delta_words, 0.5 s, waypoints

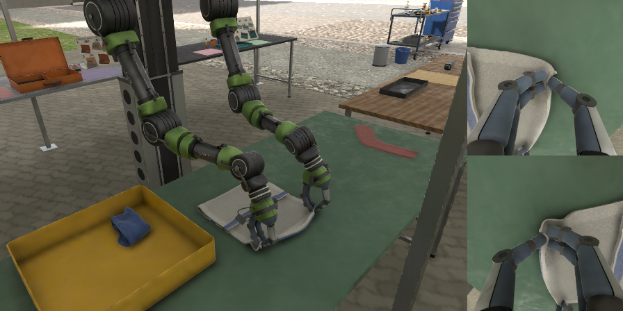R 67 677 738, 1 100 0, -57 1 82, 0, tips 0 -6 141, 12 10 144, -12 9 144. L 249 676 904, 1 100 0, 78 -1 -63, 0, tips 0 12 146, 12 -6 146, -12 -5 147. Base. Camera 705, -1 47 88, 100 3 0

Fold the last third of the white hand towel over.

R left 72 up 102 away 76 tipnear 7 tipright 7t500513494i500488495m500488495 L left 73 up 101 away 77 tipnear 7 tipright 6 close 1t500474485i500518491m500519490 B500500500
